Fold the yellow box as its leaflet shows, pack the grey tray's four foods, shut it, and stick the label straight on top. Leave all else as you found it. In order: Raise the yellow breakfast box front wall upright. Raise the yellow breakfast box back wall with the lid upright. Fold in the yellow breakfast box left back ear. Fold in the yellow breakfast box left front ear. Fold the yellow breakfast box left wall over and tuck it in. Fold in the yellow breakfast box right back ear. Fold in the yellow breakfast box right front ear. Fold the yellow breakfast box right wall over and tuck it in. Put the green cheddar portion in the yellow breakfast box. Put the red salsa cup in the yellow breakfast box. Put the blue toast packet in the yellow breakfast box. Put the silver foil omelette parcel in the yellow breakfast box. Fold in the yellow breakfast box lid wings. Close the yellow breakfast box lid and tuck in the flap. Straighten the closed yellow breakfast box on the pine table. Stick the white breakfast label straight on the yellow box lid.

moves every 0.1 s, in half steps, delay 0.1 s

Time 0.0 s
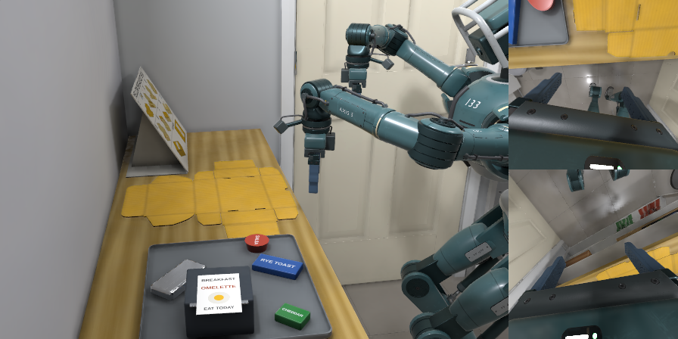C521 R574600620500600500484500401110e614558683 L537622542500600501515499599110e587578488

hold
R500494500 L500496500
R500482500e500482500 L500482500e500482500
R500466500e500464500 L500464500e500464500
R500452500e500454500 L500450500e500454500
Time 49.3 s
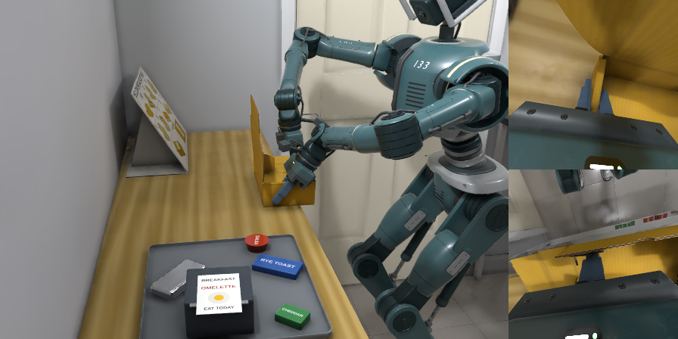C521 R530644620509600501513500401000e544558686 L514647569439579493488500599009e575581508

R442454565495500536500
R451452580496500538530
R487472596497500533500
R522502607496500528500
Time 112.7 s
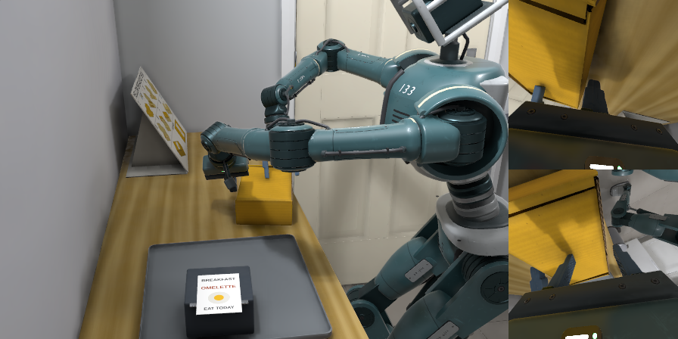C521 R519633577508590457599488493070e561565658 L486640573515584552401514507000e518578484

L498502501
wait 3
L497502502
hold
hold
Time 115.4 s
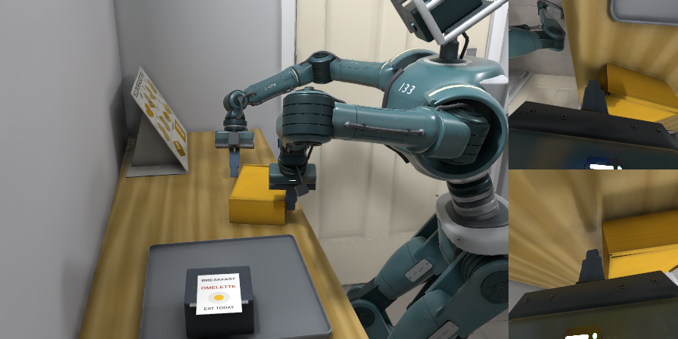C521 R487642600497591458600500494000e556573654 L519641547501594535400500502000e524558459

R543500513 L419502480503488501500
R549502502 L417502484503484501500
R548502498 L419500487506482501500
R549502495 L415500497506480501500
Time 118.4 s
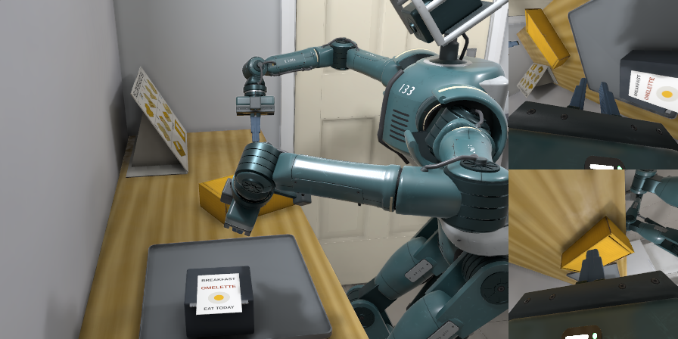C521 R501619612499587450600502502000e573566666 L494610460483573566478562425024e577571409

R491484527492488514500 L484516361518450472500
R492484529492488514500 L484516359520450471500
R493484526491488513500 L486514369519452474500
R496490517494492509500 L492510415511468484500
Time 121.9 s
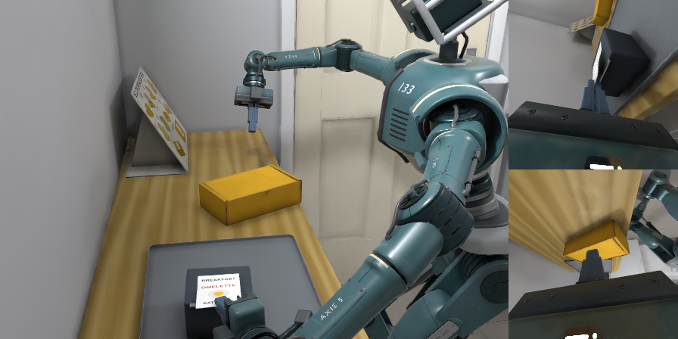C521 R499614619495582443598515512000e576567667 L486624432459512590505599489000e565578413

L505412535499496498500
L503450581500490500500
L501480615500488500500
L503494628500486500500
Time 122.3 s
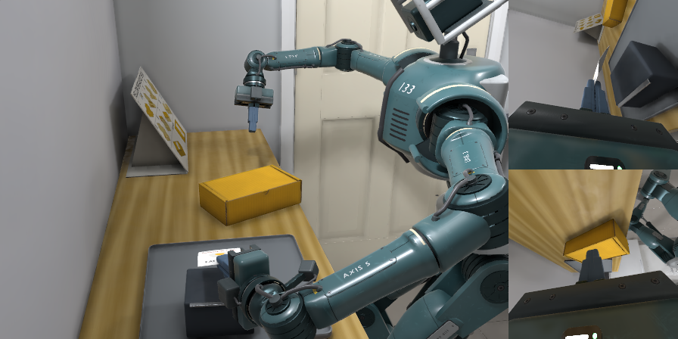C521 R499614619495582443598515512000e576567667 L487611446454512588506599489000e580575408

L503500633500486500500
L504502630500486500500
L506502633500486500500
L506504631500486500500
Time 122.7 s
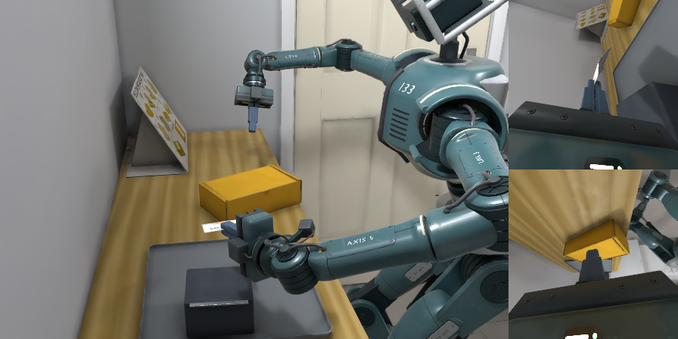C521 R499614619495582443598515512000e576567667 L487611474445512583507599490000e583575408

L510506617500488500500
L510508588500490500500
L511506566500492500500
L509504560500494500500
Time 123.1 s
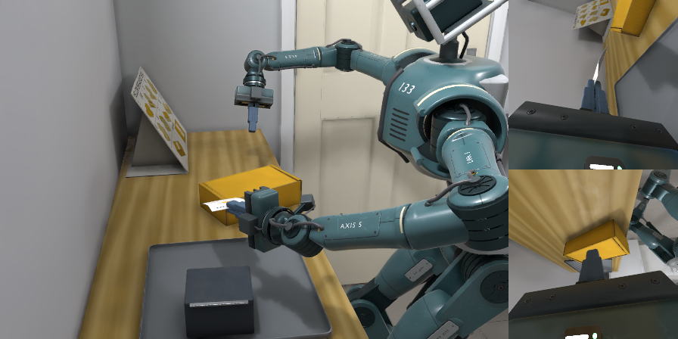C521 R499614619495582443598515512000e576567667 L489612494439512578507599491000e577575409

L508504558500496500500
L512504556500496500500
L512504554500494500500e469510510
L512504554500494500500e462506515
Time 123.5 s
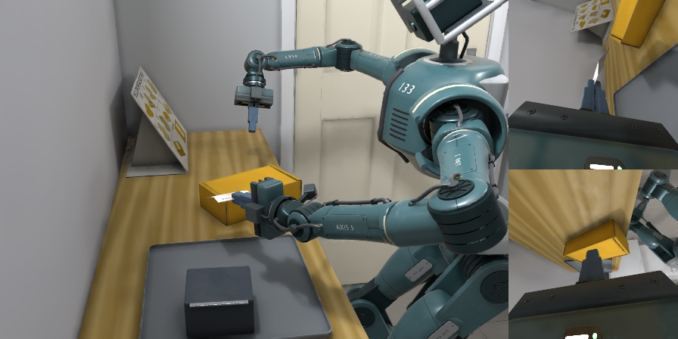C521 R499614619495582443598515512000e576567667 L491612506436512576508599491000e571578411

L510502553500494500500e458504517
L513506563500494500500e442496525
L523508589500490500500e409496547
L531512613500486500500e380500573
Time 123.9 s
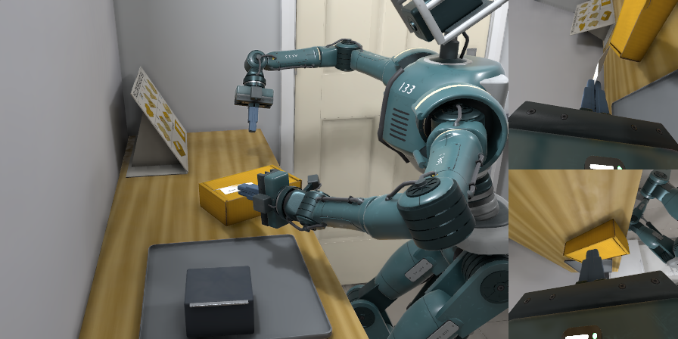C521 R499614619495582443598515512000e576567667 L494613520432511572508599492000e557577417

L538520620497486499500
L539518622498486501500
L541516621500484500500
L542514623502484499500
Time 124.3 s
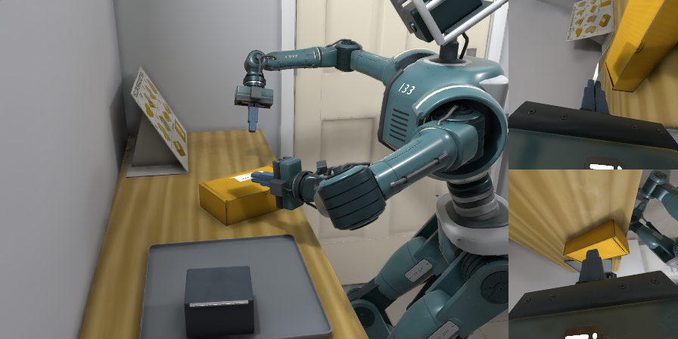C521 R499614619495582443598515512000e576567667 L502617545425512565509599492000e532583441

L541514625500486500500
L533512605500488500500
L520506558
hold
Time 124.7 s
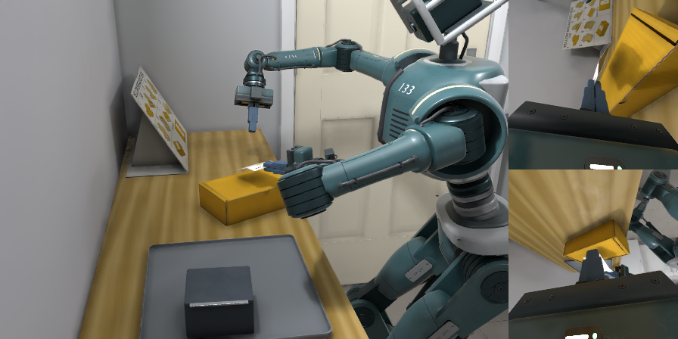C521 R499614619495582443598515512000e576567667 L508620566420513558510599492000e522593468

L500500500
hold
hold
R494514452520494513500 L500516500
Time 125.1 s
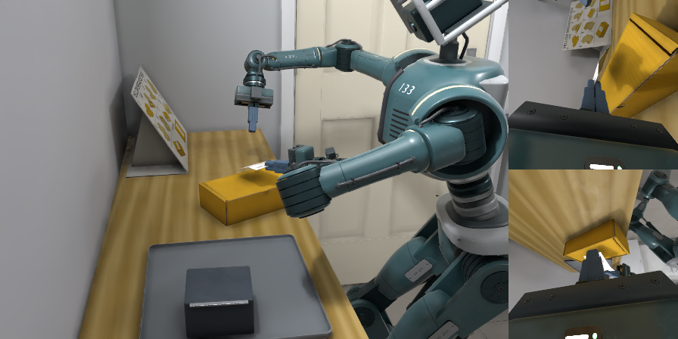C521 R499614619495582443598515512000e576568667 L508620566420513558510599492000e522593468

R486526403538488526500e469472481 L500534500
R484528378546484532500 L499538498500502500500
R484528385546486532500 L499532498500502500500
R487538397541488528500 L500526500
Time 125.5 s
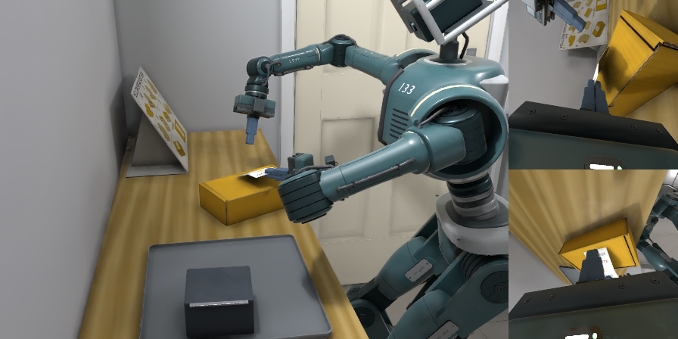C521 R496620597481593468592529528000e566561661 L508626566420512559510599492000e524597468

R489546419531490523500 L502522499
R493552455518494514500 L503514501
R498552485
R500544500
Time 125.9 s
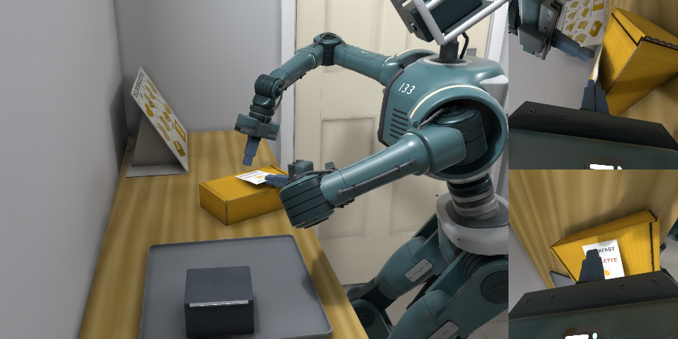C521 R495630586471594481586534537000e557561653 L508630566420512559510599493000e524598468

R499532503 L500500500500500500514
R499516503 L499498498
L499496498
L498494501
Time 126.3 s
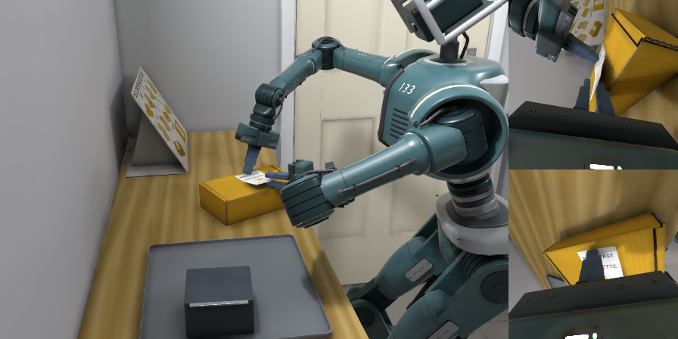C521 R495634586471594481586534537000e556563653 L508629566420512559510599493014e524598468

L502494499
L514498484496500493500
L527506469490498488486
L529524467490498488500
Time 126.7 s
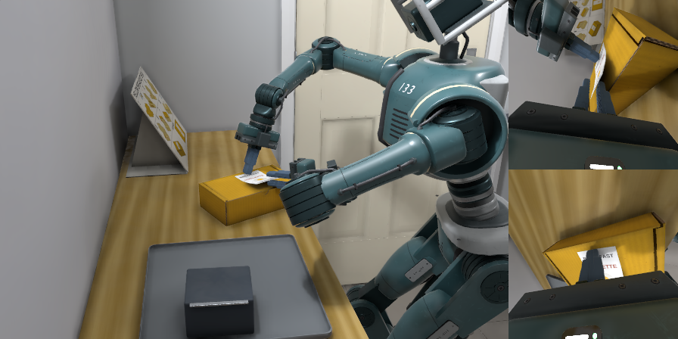C521 R495634586471594481586534537000e556563653 L511629563421518558514598489014e524597466

L521540477495498492500
L507540493
L496528505499500498500
L494514509
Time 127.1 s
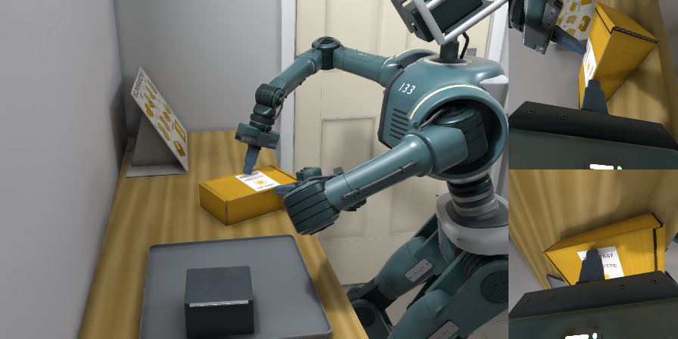C521 R495634586471594481586534537000e556563653 L514636560421522557518597487000e526600465

hold
hold
R510506486
R520508471
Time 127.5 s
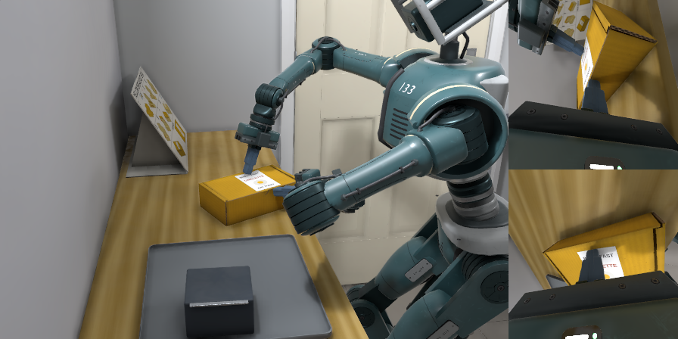C521 R495634586470594482586535537000e556563653 L514636561421522557518597487000e526600465

R530510458
R531510455
R532510454e484492482 L497502502
R531512455
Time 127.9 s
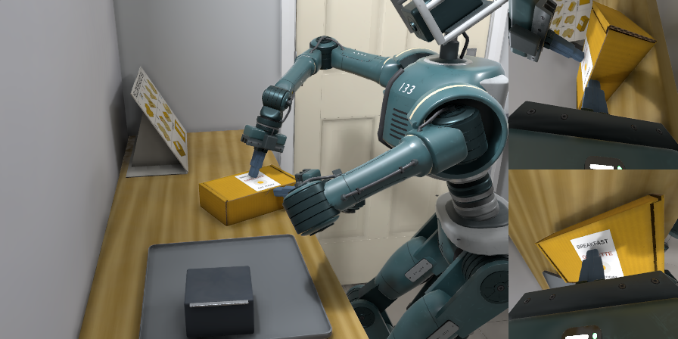C521 R500634578470594482586535537000e554561650 L514636561421523557518597487000e526601465

R532512454
R531510455
R531510455
R528510459
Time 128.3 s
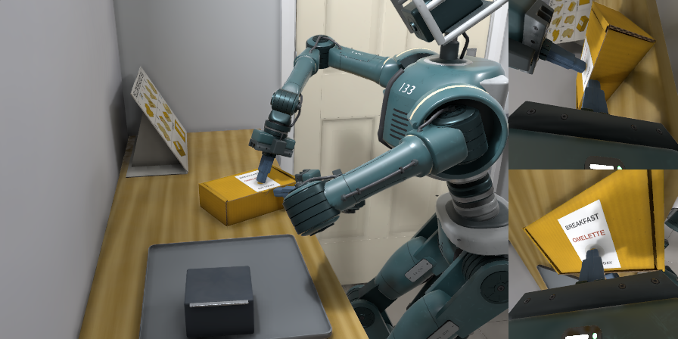C521 R505634570470594482586535537000e550560646 L514637561421523557518597487000e526601465

R521510470
hold
hold
hold
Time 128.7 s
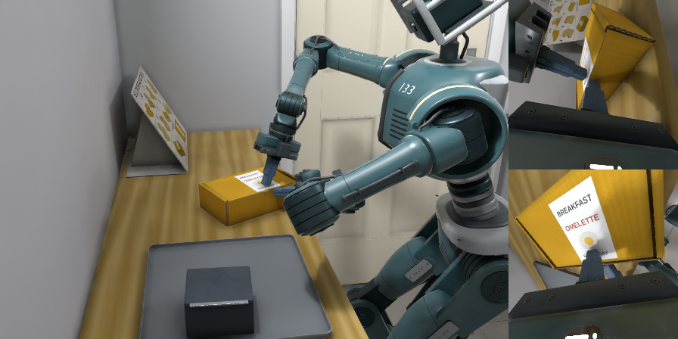C521 R507634567470594482586535537000e549561645 L514637561421523557518597487000e526601465

R506468517496502493540 L501492494
R509432544491504489540 L503482486500500500540
R506426581487506487540 L492474476500500500540
R511448604484508482540e587500578 L478472469500500500540
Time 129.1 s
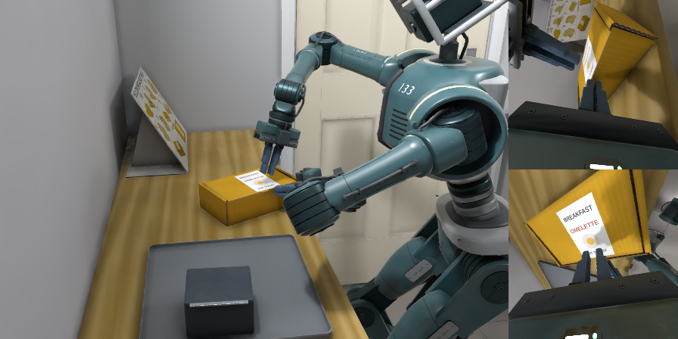C521 R509624576475594478589531533021e557558653 L513633558421523558518597487012e526598462

R511460616483510480539e593508574 L463470464500500500538
R511462616483510480500e588514561 L459468464
R511462616483512480500e579518547 L457470466
R511462616483512480500e570518536 L456472464
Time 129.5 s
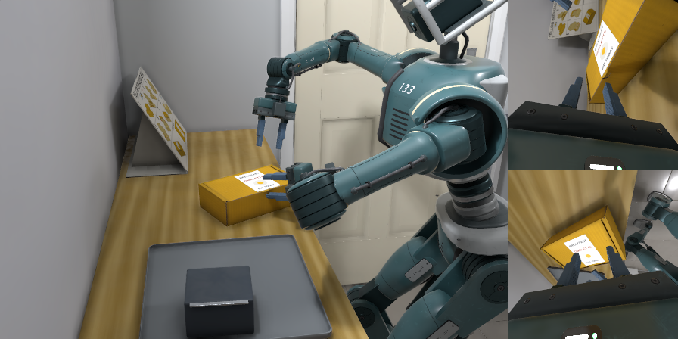C521 R511616600487594467595521523057e576561667 L506627550421523558518597487048e527590452

R511462618483510480500e562514527 L455470462e513450457
R511466609484508482500e544508517 L461470468e507440470
R506478570490506488500 L476482480e503456482
R503490527 L490494492
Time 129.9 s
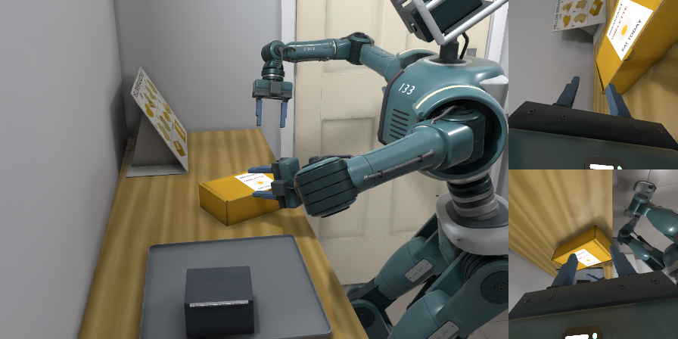C521 R513609621496590457598512514060e586563671 L498621544421522558518597487050e529579445

hold
hold
R499502498
hold
hold
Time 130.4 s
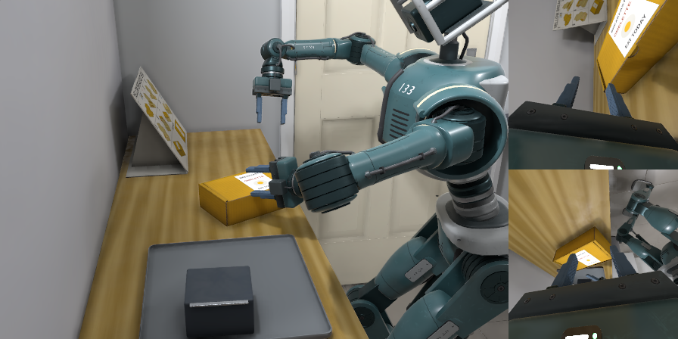C521 R513609621496590457598511514060e586563671 L498621544421522558518597487050e529579445

hold
hold
hold
hold
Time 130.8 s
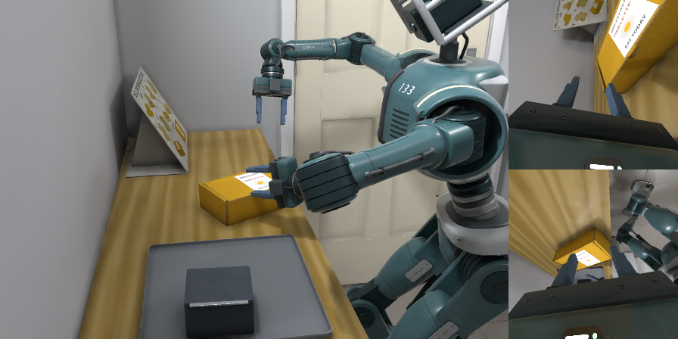C521 R513609621496590458598511514060e586563671 L498622544421522558518597487050e529579445

hold
hold
hold
hold
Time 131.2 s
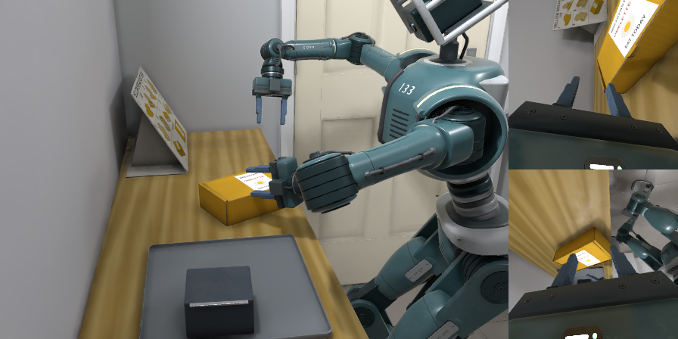C521 R513609621496590458598511514060e586563671 L498622544421522558518597487050e529579445

done
